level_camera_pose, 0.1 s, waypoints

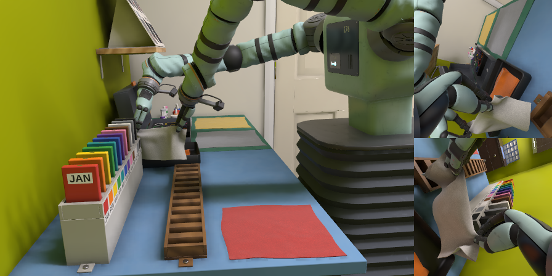R -213 214 978, -41 91 -1, 3 0 -100, 0, tips 16 39 102, 17 51 104, 5 41 105. L -85 212 958, -41 91 10, 3 12 -99, 0, tips 11 -33 106, 18 -43 106, 4 -42 106. Base. Camera 345, -1 25 97, 100 3 0
R447553495459591499503500400000t500500500i500500500m500500500 L479553489459591510503512401000t500500500i500500500m500500500 B500500500

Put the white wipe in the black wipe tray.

R445558494460591500502500400000t499514493i500494498m500495497 L477558489461592509502511401001t504474489i499516493m500509495
